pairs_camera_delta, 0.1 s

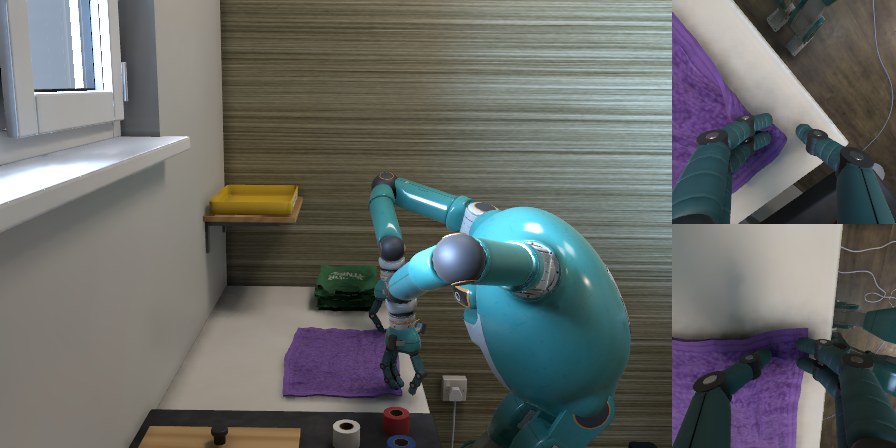R 151 296 1858, -1 98 21, 100 1 0, 27, tips 0 -23 146, 12 21 146, -12 21 147. L 157 369 1506, 6 97 21, 70 11 -70, 26, tips 0 22 146, 12 -21 147, -12 -22 147. Base. Camera 702, 1 -98 -21

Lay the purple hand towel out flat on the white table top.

R: position x=+1 y=+0 z=+0 grip=+6 thumb thumb_x=+0 thumb_y=-3 thumb_z=+0 index index_x=+0 index_y=+3 index_z=+0 middle middle_x=+0 middle_y=+3 middle_z=+0 | L: position x=+2 y=+0 z=-2 grip=+6 thumb thumb_x=+0 thumb_y=+3 thumb_z=+0 index index_x=+0 index_y=-4 index_z=+0 middle middle_x=+0 middle_y=-2 middle_z=+0
